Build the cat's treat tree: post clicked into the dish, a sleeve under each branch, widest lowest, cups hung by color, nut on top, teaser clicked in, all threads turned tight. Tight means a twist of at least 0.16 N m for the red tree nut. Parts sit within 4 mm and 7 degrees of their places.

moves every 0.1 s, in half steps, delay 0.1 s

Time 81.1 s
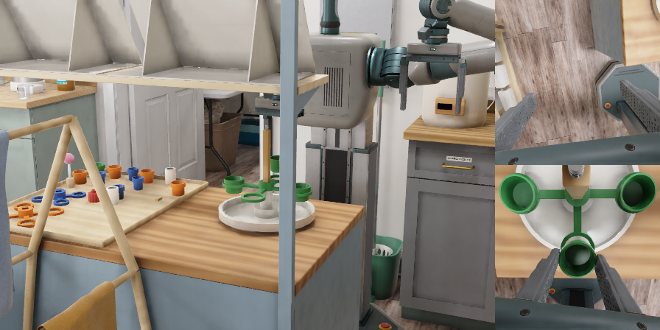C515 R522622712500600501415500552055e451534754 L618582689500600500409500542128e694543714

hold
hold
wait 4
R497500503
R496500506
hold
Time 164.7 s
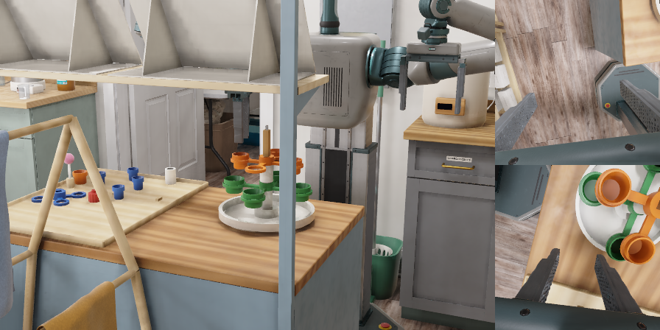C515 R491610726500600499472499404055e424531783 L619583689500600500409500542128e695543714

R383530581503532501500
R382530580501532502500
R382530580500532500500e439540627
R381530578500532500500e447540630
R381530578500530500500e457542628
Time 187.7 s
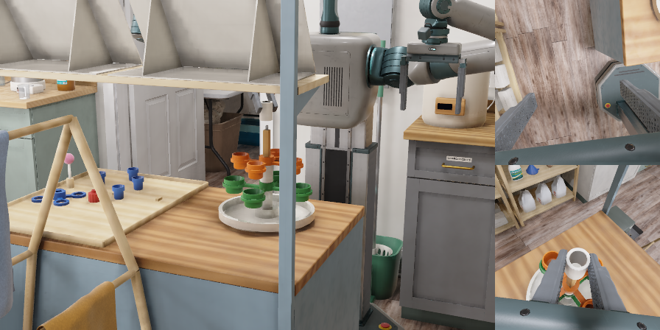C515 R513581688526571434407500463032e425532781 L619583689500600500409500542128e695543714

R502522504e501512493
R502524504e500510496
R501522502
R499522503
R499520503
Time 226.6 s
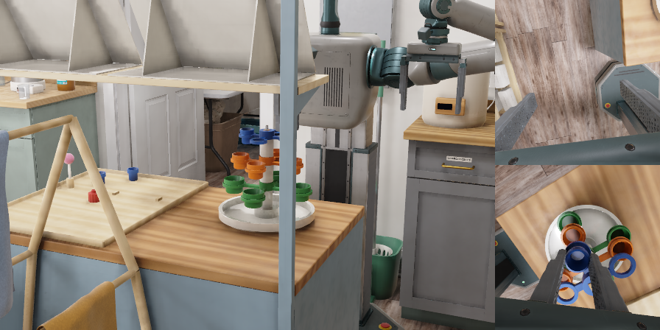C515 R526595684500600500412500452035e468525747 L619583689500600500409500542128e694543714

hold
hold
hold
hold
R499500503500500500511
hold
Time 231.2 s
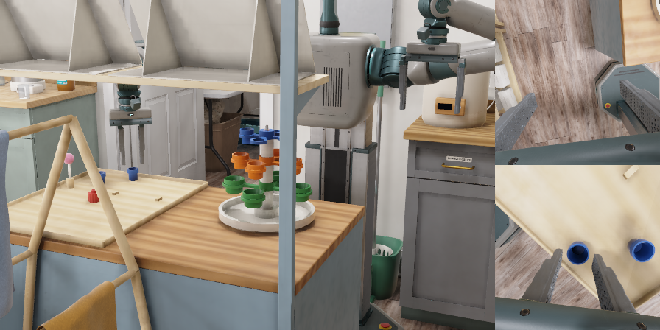C515 R408640779500600500403500476046e406563864 L618582689500600500409500542128e694543714

hold
hold
R504498498
hold
hold
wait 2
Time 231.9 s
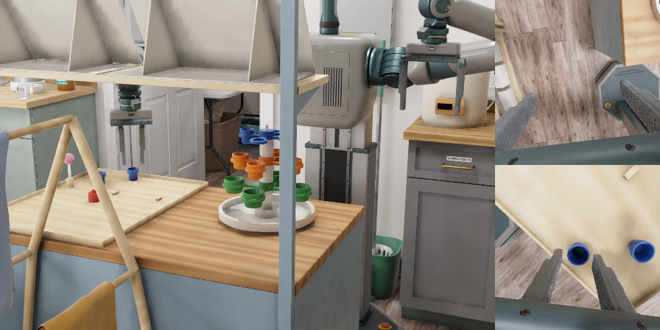C515 R408640778500600500403500476046e406563863 L618582689500600500409500542128e694543714

R499512503
R499526503
R499536503e500498491
R499534503
R501520502
R501510502
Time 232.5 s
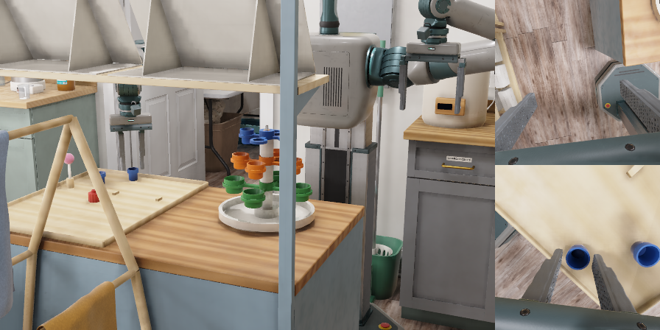C515 R408646779500600500403500476046e406563862 L618582689500600500409500542128e694543714

hold
R501498502500502500460
R501498502500502500460
R501498502500500500464
hold
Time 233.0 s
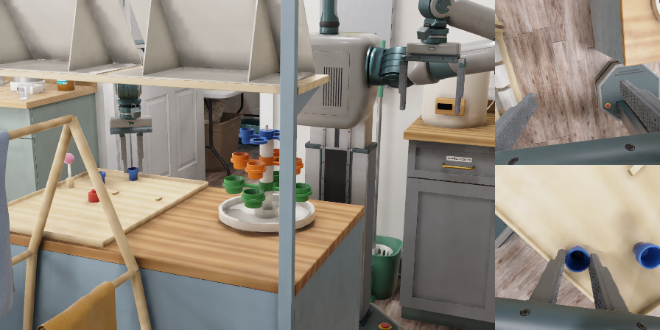C515 R408647779500600500403500476036e406563862 L618582689500600500409500542128e695543714

hold
hold
R507482497
R516466491
R541450474
R567442458
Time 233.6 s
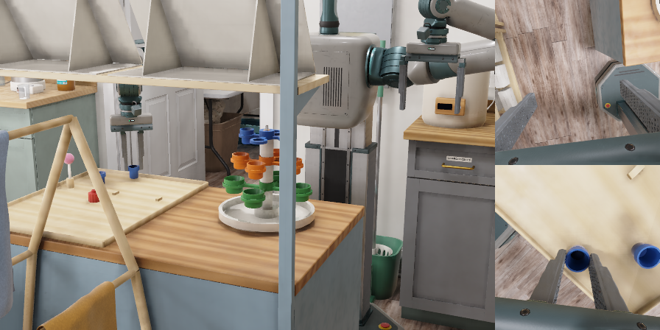C515 R409644778500600500403500476036e406563862 L618582689500600500409500542128e694543714

R588436442
R600432435e489456415
R605430430e493448403
R605428430e498446394
R608428431e503442392
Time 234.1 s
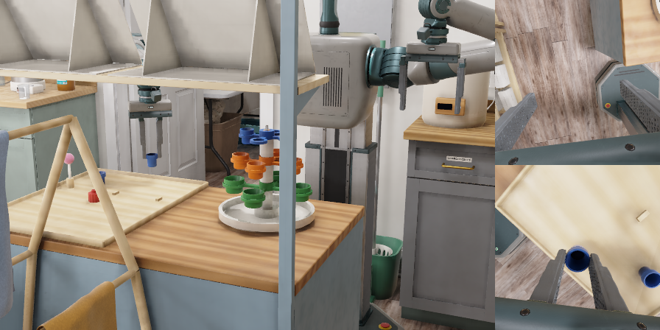C515 R430629763500600500403500476036e404553844 L618582689500600500409500542128e694543714

R608428431
R608428431
R608428431
R607430430e530436384
R607428430
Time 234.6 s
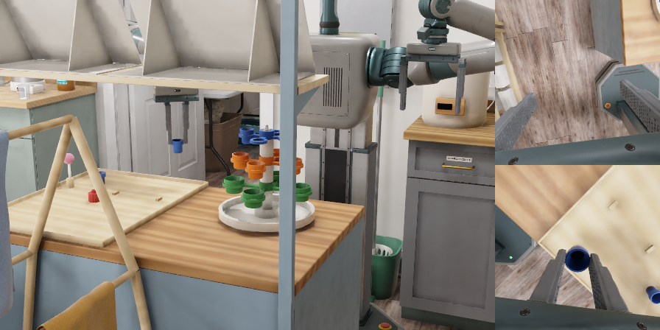C515 R452615748500600500403500476036e407541821 L618582689500600500409500542128e694543714

R607428430
R606428432
R606430432e558440392
R608432431e566440395
R609434429e573442396
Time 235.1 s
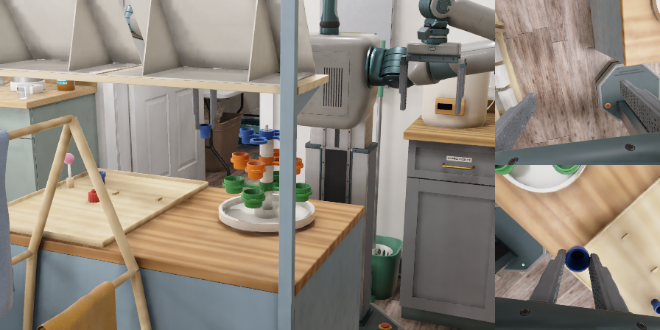C515 R471602735500600501403500476036e415530802 L618582689500600500409500542128e694543714

R610438428e578448399
R610442428e583454401
R612446427e589460403
R613452425e594466405
R614456426e600470409
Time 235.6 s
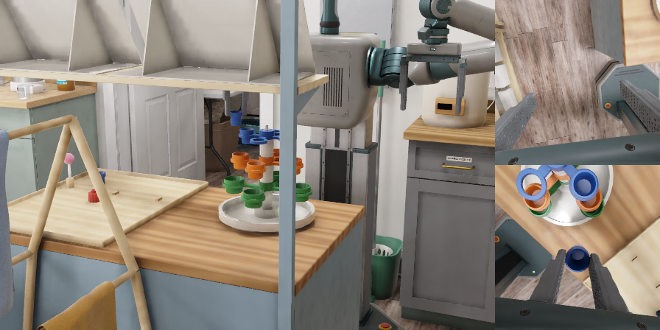C515 R497588717500600501403500476036e436517777 L619583689500600500409500542128e695543714

R612464427
R604474433
R582490447
R555504465
R528512484
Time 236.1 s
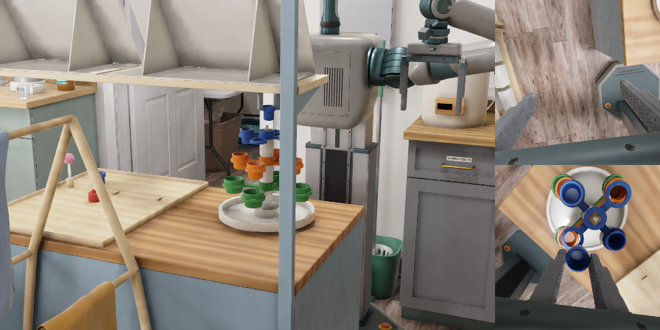C515 R516584704500600501403500476036e454514762 L619583689500600500409500542128e694543714

R509514496
R501512502
R499512503
hold
hold
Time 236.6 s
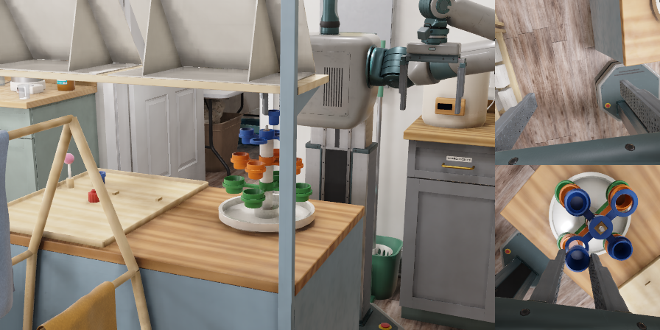C515 R518587703500600500403500476036e454516760 L619582689500600500409500542128e694543714

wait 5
R498498505
hold
hold
R497498503
hold
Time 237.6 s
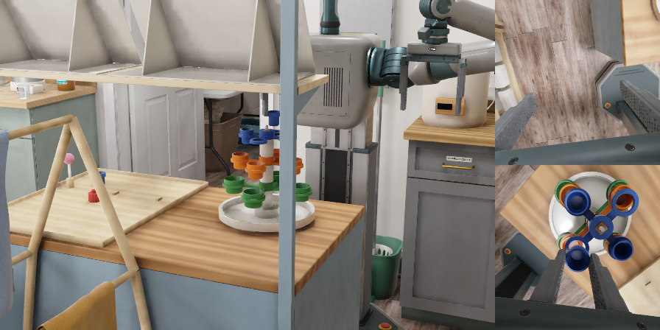C515 R518587703500600500403500476036e454516760 L619583689500600500409500542128e694543714

hold
R501506502
R503516501
R503524501
R501528502
R499532503
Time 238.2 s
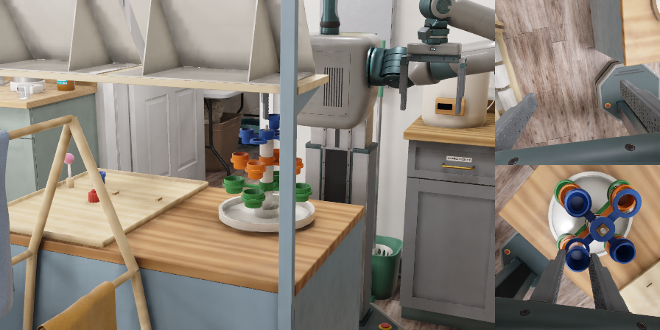C515 R518591703500600500403500476036e454518759 L619583689500600500409500542128e694543714

R499536503
R499534503
R499528503
R497518503
hold
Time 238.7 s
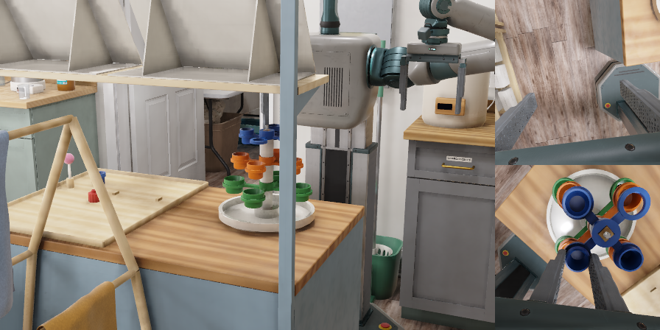C515 R518597703500600500403500476036e453521758 L619583689500600500409500542128e694543714

hold
hold
R499498503500500500510
hold
hold
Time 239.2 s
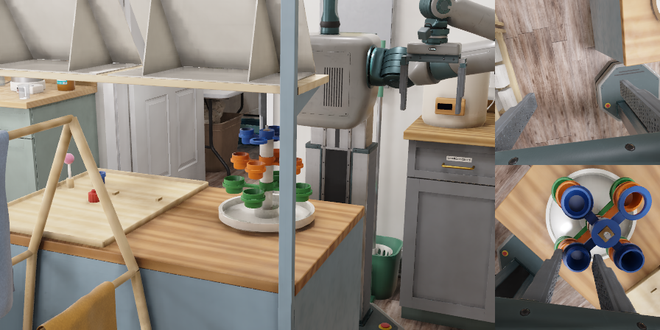C515 R518598703500600500403500476046e453521758 L619583689500600500409500542128e694543714

hold
R500496504
R498478505
R492460508
R470448517500498500500e485474526
R443446529500496500500
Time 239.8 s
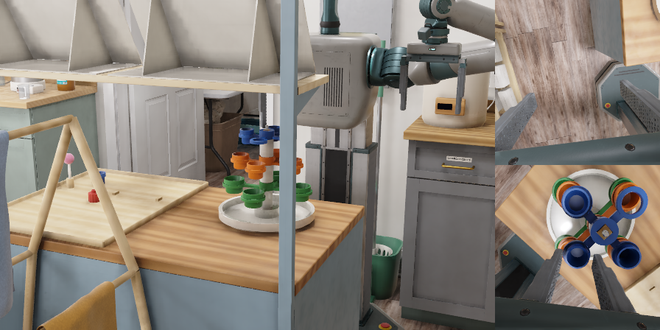C515 R517593703500600500403500476046e452519760 L619583689500600500409500542128e694543714

R411456545500494500500
R385470556500492500500
R371486565500490500500
R367500566500488500500
R367514566500488500500e410530594
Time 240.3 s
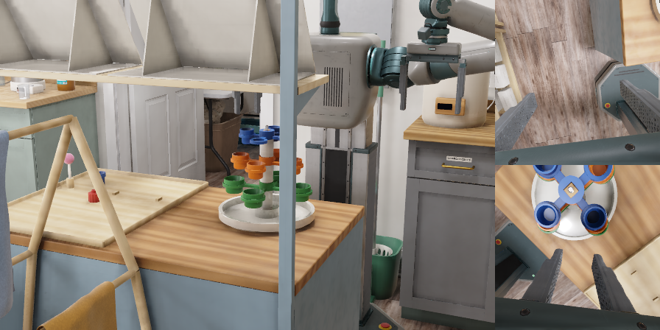C515 R494587714500600500405500470046e435519776 L618582689500600500409500542128e694543714

R369526565500488500500
R371538565501490502500
R373548564501490502500
R377556562503490501500
R378560561500490500500e439556592
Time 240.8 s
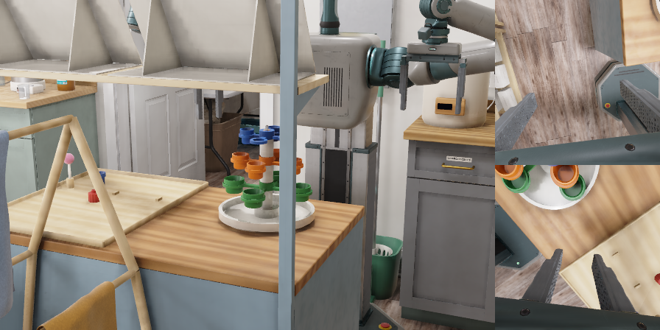C515 R468595727500600500407500462046e418529797 L619583689500600500409500542128e695544714

R378562561500490500500e447554593
R380562561500490500500
R380562561501490502500
R380564561501490502500
R379564559501490502500
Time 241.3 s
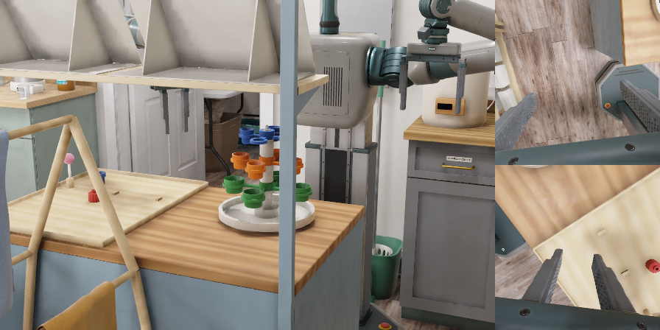C515 R443609739501600500410500455046e408541817 L618582689500600500409500542128e695543714

R379564559501490502500e476552587
R380564561501490502500e482546584
R380562561500490500500e487544580
R380562561500490500500e491542574
R380564561498490501500e495538568
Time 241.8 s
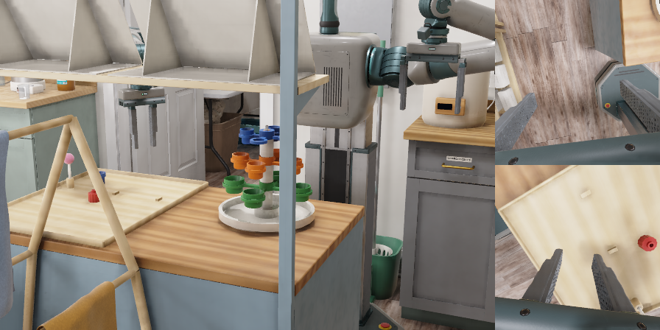C515 R420621750501600500414501450046e404549832 L618582689500600500409500542128e695543714

R379564559499490503500
R380564561499490503500
R381560558499490503500
R389558557501492502500
R407548547501492502500
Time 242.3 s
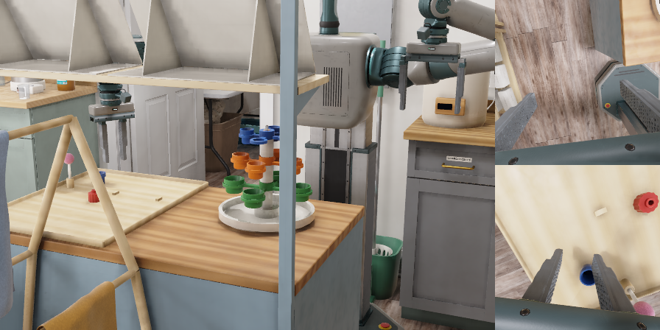C515 R393636763501600500418501443046e404558847 L618582689500600500409500542128e695543714

R432536534
R459520522
hold
hold
hold
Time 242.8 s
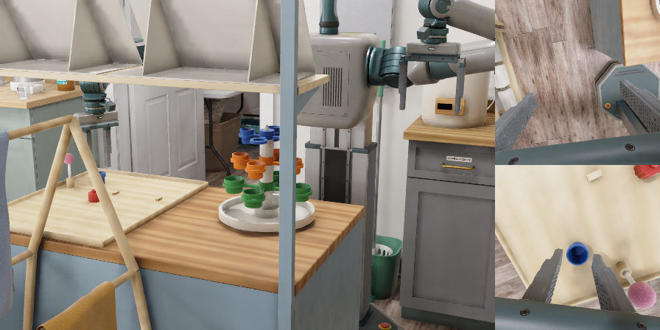C515 R384641767501600500419500441046e404560849 L618582689500600500409500542128e695543714

hold
hold
hold
R504496498
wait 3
R503498501
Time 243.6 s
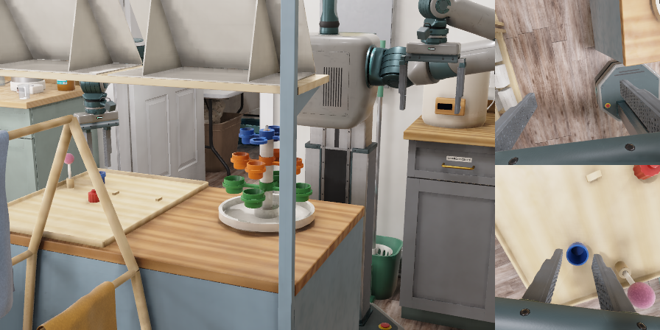C515 R384641767500600500419500441046e404560849 L618582689500600500409500542128e694543714

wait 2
R501512502
R501528502498498501500
R502536504
R502534504
hold
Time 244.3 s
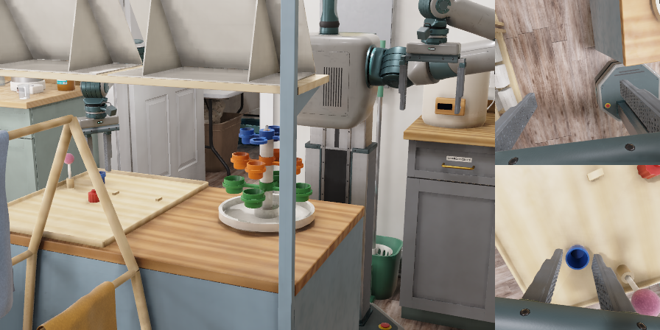C515 R384646767500600499420500440046e404562849 L618582689500600500409500542128e695543714

hold
R503502501
R503500501500500500460
R503500501500500500460
R501498502500500500464
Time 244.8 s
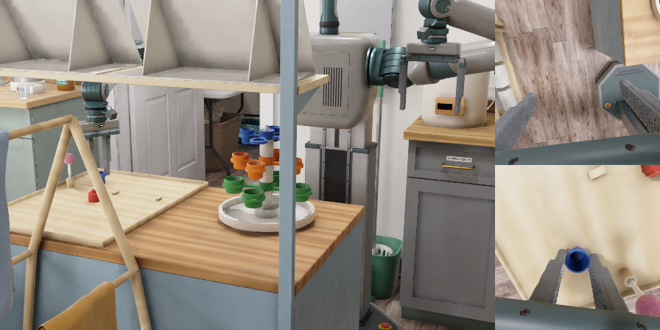C515 R384647767500600499420500440036e404562849 L618582689500600500409500542128e695543714

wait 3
R506484498
R513470490500496500500
R535454470500488500500e499476472
R559448450500480500500e498470455
R579442431501472502500e498470440
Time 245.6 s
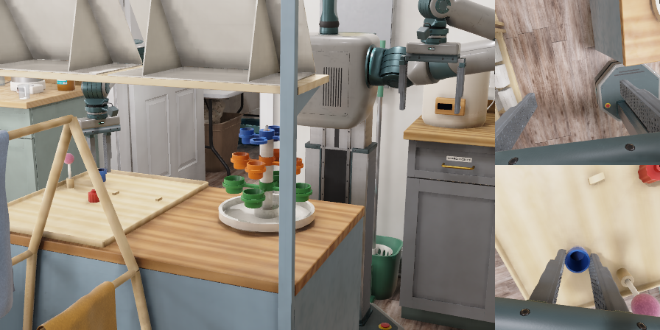C515 R387643764500600499422500437036e404559846 L618582689500600500409500542128e694543714

R590440422500468500500e499470428
R595438417500466500500
R597436417500466500500
R597436417500466500500
R599436416500464500500
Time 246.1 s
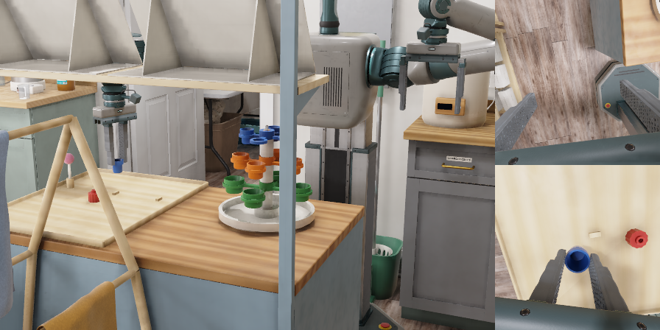C515 R405630748499600500438499421036e404553831 L618582689500600500409500542128e695543714

R598436414499464498500
R596436415499464498500e522458401
R597436417499466498500
R597436417500466500500
R597436417500466500500
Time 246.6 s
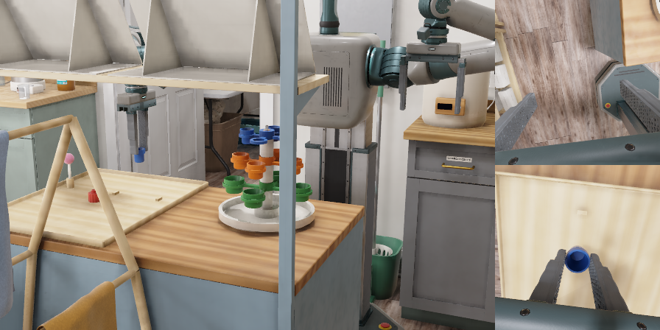C515 R425617729500600500460500408036e408545811 L618582689500600500409500542128e695543714

R599436416500466500500
R596438415500466500500e550460395
R597438417500466500500e556460397
R597438417497464499500e561462399
R599438418497464499500
